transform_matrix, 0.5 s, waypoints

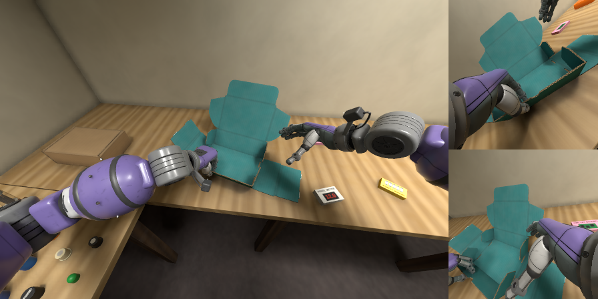R 487 -184 152, 2 72 -69, 98 -17 -14, 96, tips 15 -25 116, 21 119 116, 4 119 118, -12 119 113. L 469 44 52, 14 -6 -99, -90 41 -16, 0, tips 15 -38 124, 21 -52 124, 4 -52 125, -13 -51 122. Base. Head 0 46. Camera 163 0 474, 69 0 -72, 0 -100 0
right matrix: 0.213 0.977 0.025 0.487 0.675 -0.165 0.719 -0.184 0.707 -0.136 -0.694 0.152; gripper: 0.096; thumb: 0.015 -0.025 0.116; index: 0.021 0.119 0.116; middle: 0.004 0.119 0.118; ring: -0.012 0.119 0.113
left matrix: -0.415 -0.899 0.142 0.469 -0.910 0.410 -0.065 0.044 0.000 -0.156 -0.988 0.052; gripper: 0.000; thumb: 0.015 -0.038 0.124; index: 0.021 -0.052 0.124; middle: 0.004 -0.052 0.125; ring: -0.013 -0.051 0.122
base: 0.000 0.000 0.000
head: -0.001 0.804

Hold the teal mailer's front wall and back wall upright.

right matrix: 0.213 0.977 0.025 0.487 0.675 -0.165 0.719 -0.183 0.707 -0.136 -0.694 0.152; middle: 0.003 0.119 0.118
left matrix: -0.395 -0.907 0.143 0.466 -0.919 0.390 -0.062 0.043 0.000 -0.156 -0.988 0.052; thumb: 0.017 -0.059 0.116; index: 0.020 -0.043 0.121; middle: 0.004 -0.047 0.123; ring: -0.012 -0.047 0.120
head: 0.000 0.804
